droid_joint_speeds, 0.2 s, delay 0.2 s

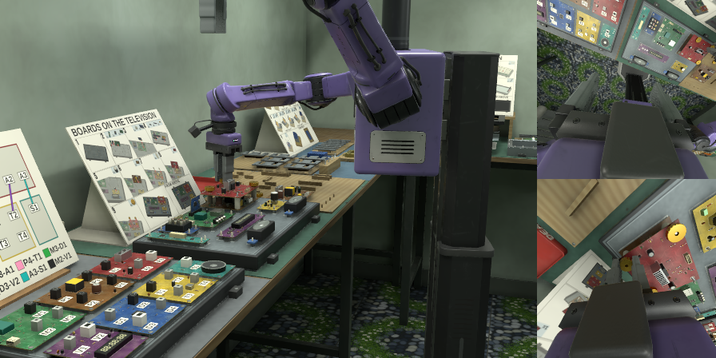R joints 73 60 100 110 -66 -107 -148, 476 -250 894, 0 0 -100, -78 63 0, 21. L joints 153 41 66 93 10 -139 102, 407 195 1287, 0 0 -100, 0 -100 0, 94. Torso joints 749. Base. Camera 133 1513 1275, 12 -97 -21, -99 -13 1

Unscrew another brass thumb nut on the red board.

[0.00, 0.00, 0.00, 0.00, 0.00, 0.00, 0.00, 1.00, 0.00, 0.00, 0.00, 0.00, 0.00, 0.00, 0.00, 0.00, 0.000, 0.000, 0.000, 0.00]
